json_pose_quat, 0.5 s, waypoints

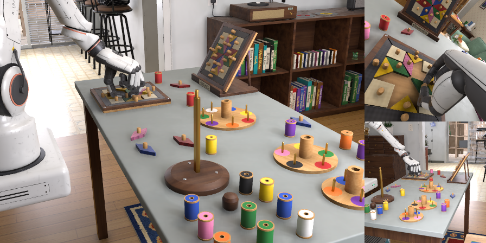R 469 353 777, 5 -2 -100, 96 -29 5, 0, tips 25 51 154, 26 79 157, 9 64 89, -14 61 80, -31 60 72. Base. Camera 75 -1003 1246, 38 85 -37, 91 -41 -1
{"arm": {"position": [0.469, 0.353, 0.777], "rotation": [0.022, 0.803, 0.596, 0.012], "gripper": 0.000, "thumb": [0.025, 0.051, 0.154], "index": [0.026, 0.079, 0.157], "middle": [0.009, 0.064, 0.089], "ring": [-0.014, 0.061, 0.080], "little": [-0.031, 0.060, 0.072]}, "base": [0.000, 0.000, 0.000]}

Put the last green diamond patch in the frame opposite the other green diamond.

{"arm": {"position": [0.469, 0.353, 0.780], "gripper": 0.004, "thumb": [0.024, 0.047, 0.154], "index": [0.026, 0.082, 0.157]}}
